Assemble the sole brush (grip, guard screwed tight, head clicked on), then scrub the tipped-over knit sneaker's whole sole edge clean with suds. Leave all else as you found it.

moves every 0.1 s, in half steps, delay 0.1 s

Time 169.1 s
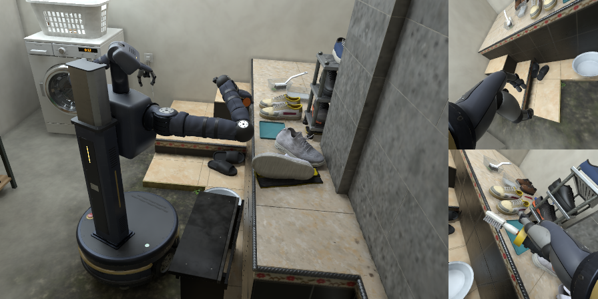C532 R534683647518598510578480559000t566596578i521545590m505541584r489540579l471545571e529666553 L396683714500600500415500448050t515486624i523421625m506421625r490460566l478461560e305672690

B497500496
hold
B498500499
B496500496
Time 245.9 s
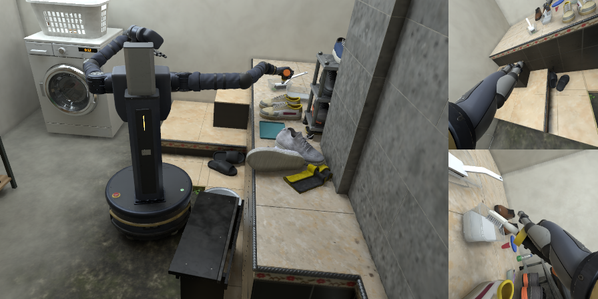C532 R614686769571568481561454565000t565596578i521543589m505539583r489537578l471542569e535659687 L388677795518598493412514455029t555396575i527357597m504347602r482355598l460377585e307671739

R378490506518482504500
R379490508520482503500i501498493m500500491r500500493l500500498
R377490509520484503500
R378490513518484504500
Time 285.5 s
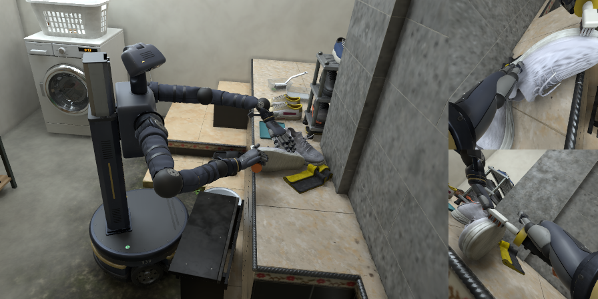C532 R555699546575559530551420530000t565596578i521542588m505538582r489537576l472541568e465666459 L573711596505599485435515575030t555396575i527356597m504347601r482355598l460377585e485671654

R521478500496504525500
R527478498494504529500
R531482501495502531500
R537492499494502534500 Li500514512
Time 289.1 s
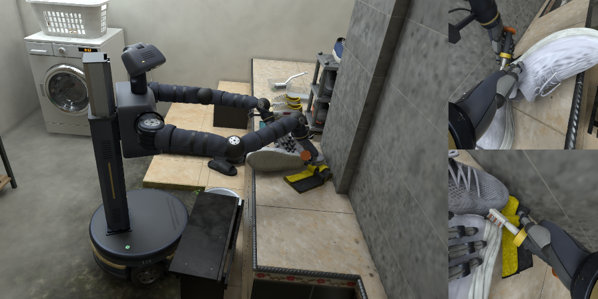C532 R601708557476595482597523489000t565596578i521542588m505538583r489538577l471541568e520669529 L573711596505599485435515575030t555396575i527356597m505347603r482355598l460377585e485672654

R515520505494496510500 Li499513512m499499498
R501506502497498499500 Li500512511
R492498498498500492500
R486494492499502491500 Lm500499497
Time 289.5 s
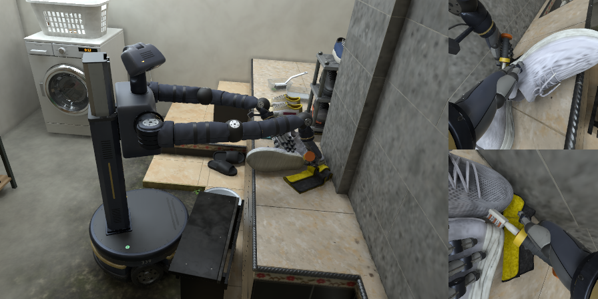C532 R603710558469593480595530490000t565596578i521541588m505538582r489537576l471541568e520665544 L573711596505599484435515575029t555396575i526357597m504347603r482355598l460377585e485672654

R481486491504502486500e493518409 Lm500499497
R475484489506500478500e486520392 Lm500499496
R478486485507500480500 Lm500498496
R492492491 Lm500498495
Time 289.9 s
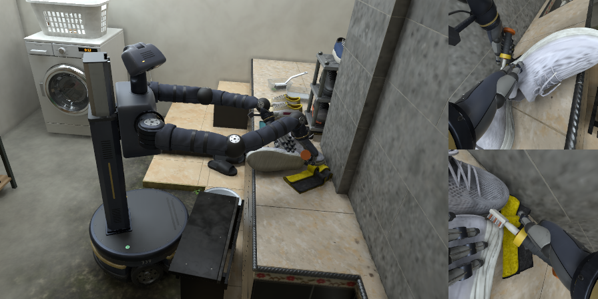C532 R600707556480597483598518489000t565596578i521542588m505538582r489537576l472542568e519670523 L573711596505599484435515575030t555396575i527357597m505346602r482355598l460377585e485671654

R510494497502498499500 Lm500500499
R520490498501496502500i500499494m500500493r500500496 Lm500502503
R520486495501496502500 Li499513512
R516490495 Lm500502503
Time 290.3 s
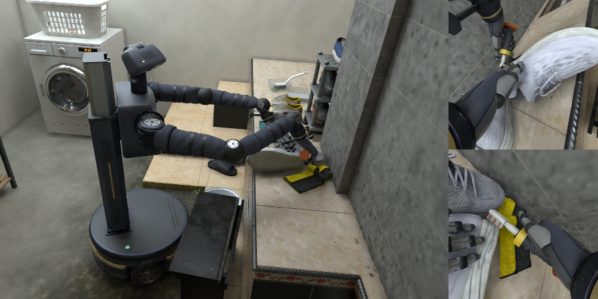C532 R600705555484598485599514491000t565596578i521542588m505538582r489537576l472542568e518670520 L573711596505599485435515575030t555396575i527356596m504346600r482355598l460377585e485671654

R511494498500498500500 Lm500500501
hold
hold
hold
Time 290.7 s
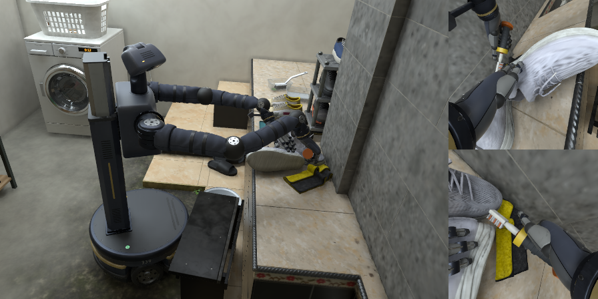C532 R602703554484598485599515492000t565596578i521542588m505538582r489538576l472542568e519668522 L573711596505599485435515575030t555396575i527357597m504346601r482355598l460377585e485671654

hold
hold
Lm500501501
R500502500
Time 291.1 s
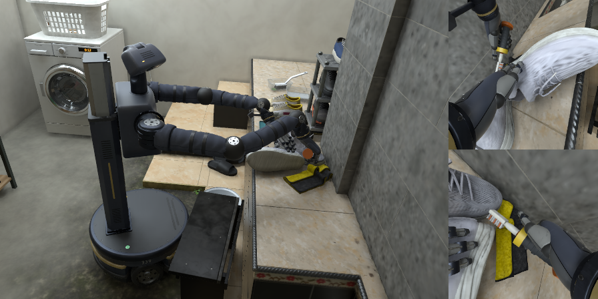C532 R602703554484598485599515492000t565596578i521542588m505538582r489538576l472542568e519668522 L573711596505599485435515575030t555396575i527357597m504346602r482355598l460377585e485671654

hold
Li499513512
hold
R502500499
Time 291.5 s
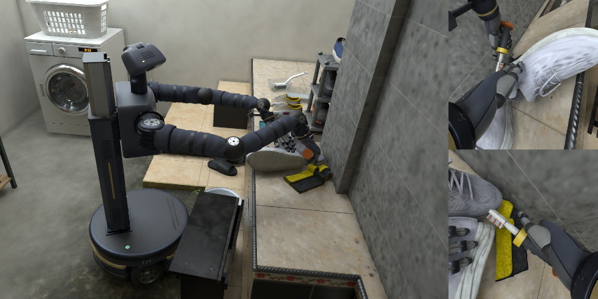C532 R602704554484598485599515492000t565596578i521542588m505538582r489538576l472542568e519669522 L573711596505599485435515575030t555396575i527357597m504347602r482355598l460377585e485671654

R501490497
R500476493501500497500
R496456489502500492500 L497508502
R489440481504502486500 L497496502i499512513
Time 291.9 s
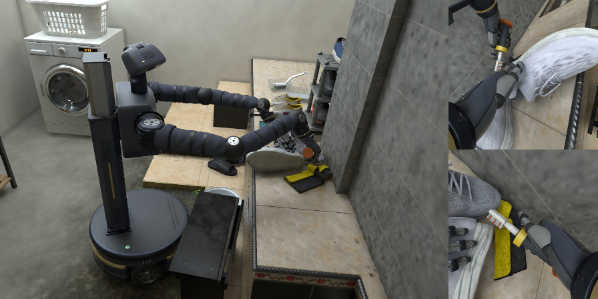C532 R602701554485598485599514492000t565596578i521542588m505538582r489538576l472542568e518668521 L573711596505599484435515575030t555396575i527357597m504347602r482355598l460377585e485671654

R462438471504502484500 L497474502i499512512
R432448468506502483500e465500400 L495452503
R410464465506502483500i500499496m501501497r500501498 L481436507504502502500i500506505e501454518
R398478465504502484500m501500496r500500497 L463426512501504502500i501494494m500500499
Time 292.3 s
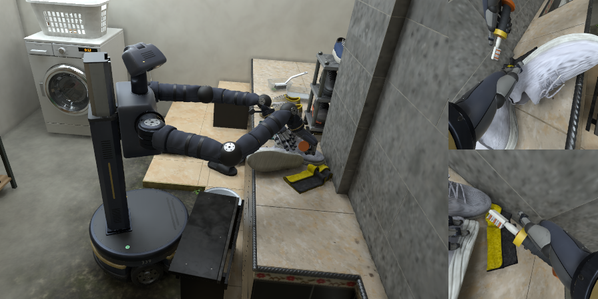C532 R595689548497599488600502491000t565596578i521542588m505538582r489538576l472542568e514667506 L573705596503599487435512575024t555396575i526368608m504347602r482355598l460377585e485668653

R395486467504502484500 L440434528498508504500i501489490
R396488468505502485500r500500497 L422442537496510505500i501490490
R397490467504502486500i501498492m500500492r500499495e429496419 L412446540495512503500m500499500
R403490469504502486500m500500491r500499494 L409448539493512504500
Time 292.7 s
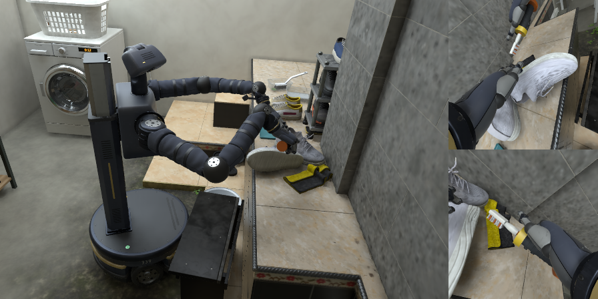C532 R573685541511599492599488490000t565596578i521542588m505538583r489538577l471542568e501670484 L561691601501599486439511578029t555396575i527358599m504347602r482355598l460377585e481660669

R426492476504500491500 L411450538494512506500i500501500
R452498486502500496500 L417456537494510506500
R480500493 L438466529495508503500i500497496
Rr500500495 L460478519498506504500i500495494
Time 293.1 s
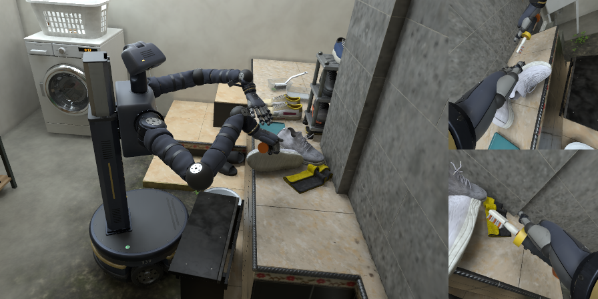C532 R557683535520598494597480489000t565596578i521541588m505538582r489537576l472542568e489668473 L542680609497598482445513583027t555396575i526361603m504346602r482355598l460377585e473657688

Ri500499494m500501493r500500496 L480488509499504503500
hold
R498500501500500500500
hold
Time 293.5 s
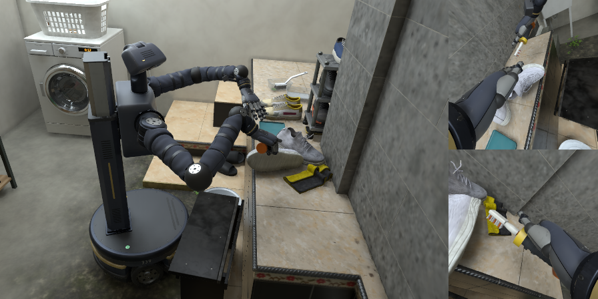C532 R557683535519598494597480489000t565596578i521541588m505538583r489538576l472542568e488668472 L536677611496598481448514584028t555396575i526359601m504346602r482355598l460377585e470657692

Li500501500
Li501497496
B499500501
B498500503
